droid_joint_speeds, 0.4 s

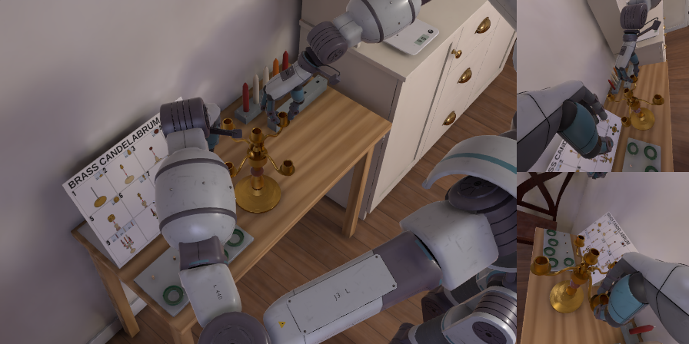R joints 99 40 -106 107 68 -38 26, 650 -6 250, -2 1 -100, 62 78 0, 18, tips 21 36 153, 30 76 155, 6 73 154. L joints 67 68 -49 112 90 -66 -12, 616 299 411, -1 -1 -100, -64 77 0, 37, tips 21 -29 153, 30 -86 154, 6 -87 154. Torso joints 550. Base. Camera -68 888 1485, 41 -45 -79, -75 -67 -1

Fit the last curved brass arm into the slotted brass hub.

[-0.01, 0.00, 0.00, -0.02, 0.02, 0.02, -0.02, 0.97, -0.002, -0.002, 0.000, 0.000, 0.000, 0.000, 0.000, 0.000, 0.000, 0.00, 0.00, 0.00, 0.00, 0.00, 0.00, 0.00, 0.69, 0.000, 0.000, 0.000, 0.000, 0.000, 0.000, 0.000, 0.000, 0.000, 0.000, 0.000, 0.000, 0.000]
